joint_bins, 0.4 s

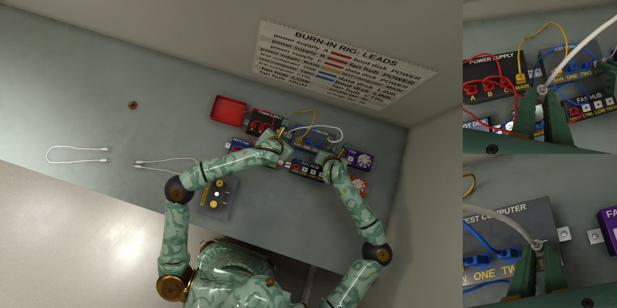R joints 109 27 -92 76 -138 81 -148, 737 -161 76, 58 0 -81, -1 -100 -1, 10. L joints 130 18 -96 72 117 -81 56, 687 41 223, 51 -24 -82, -42 -91 0, 11. Torso joints 193. Base. Camera 382 144 1272, 18 5 -98, 31 -95 1

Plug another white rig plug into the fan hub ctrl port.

127 128 128 128 128 127 129 2 128 128 128 128 128 128 128 0 128 128 128 128
